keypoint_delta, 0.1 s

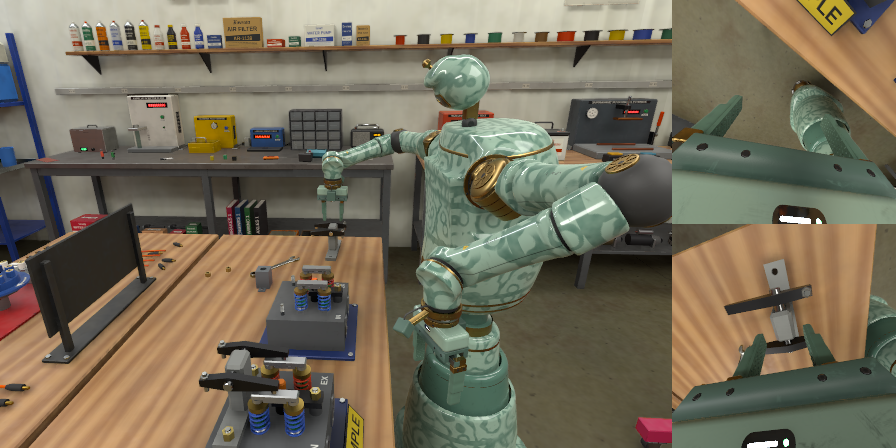R -19 519 1480, -1 100 -1, 99 1 -13, 52. L 176 524 612, 0 100 0, -31 -1 95, 110. Base. Camera 661, 0 35 94, 100 1 0

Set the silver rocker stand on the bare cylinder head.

R500514500504501500496501501 L500500500 B500500500
